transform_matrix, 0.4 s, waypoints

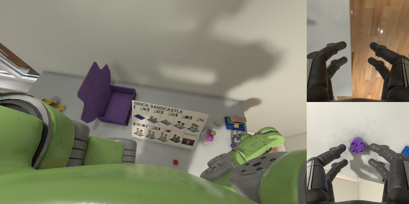R 307 -511 30, 0 0 -100, 94 35 0, 46, tips 18 -31 147, 18 31 146, -18 31 147, -18 -31 147. L 37 505 222, 0 0 -100, -100 0 0, 46, tips 18 31 147, 18 -31 147, -18 -31 147, -18 31 147. Base. Camera 94 10 882, 45 8 -89, 17 -98 0
right matrix: -0.352 0.936 -0.003 0.307 0.936 0.352 0.003 -0.511 0.003 -0.002 -1.000 0.030; gripper: 0.046; thumb: 0.018 -0.031 0.147; index: 0.018 0.031 0.146; middle: -0.018 0.031 0.147; ring: -0.018 -0.031 0.147
left matrix: -0.002 -1.000 -0.001 0.037 -1.000 0.002 0.001 0.505 -0.001 0.001 -1.000 0.222; gripper: 0.046; thumb: 0.018 0.031 0.147; index: 0.018 -0.031 0.147; middle: -0.018 -0.031 0.147; ring: -0.018 0.031 0.147
base: 0.000 0.000 0.000

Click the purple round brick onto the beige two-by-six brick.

right matrix: -0.351 0.936 0.001 0.308 0.936 0.351 -0.002 -0.510 -0.002 0.001 -1.000 0.022; thumb: 0.019 -0.031 0.146; middle: -0.018 0.030 0.147; ring: -0.018 -0.030 0.146
left matrix: -0.005 -1.000 0.000 0.037 -1.000 0.005 0.000 0.505 0.000 0.000 -1.000 0.221; thumb: 0.018 0.030 0.146
base: 0.000 -0.001 0.000
